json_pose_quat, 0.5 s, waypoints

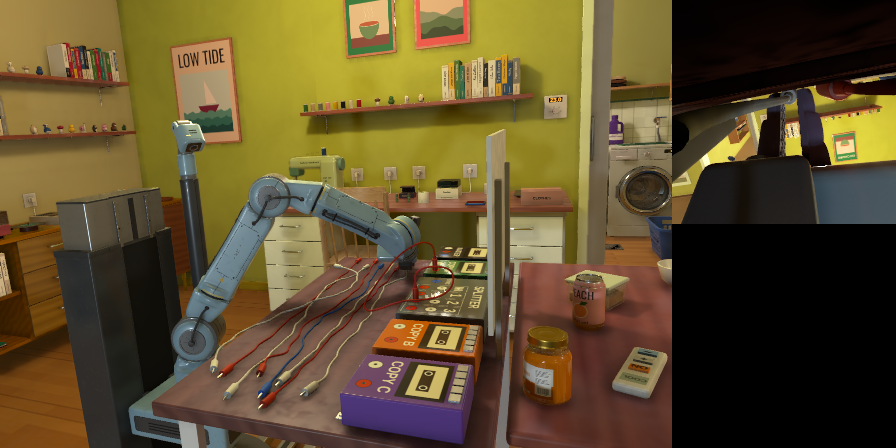R 538 333 19, -7 82 -57, -100 -9 1, 11. Base. Camera 853 -972 392, -37 91 -19, 93 36 -7
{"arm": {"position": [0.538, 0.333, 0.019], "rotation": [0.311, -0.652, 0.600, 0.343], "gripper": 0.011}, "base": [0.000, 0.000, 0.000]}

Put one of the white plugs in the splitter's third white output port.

{"arm": {"position": [0.547, 0.290, 0.087], "rotation": [0.267, -0.743, 0.557, 0.256], "gripper": 0.000}}
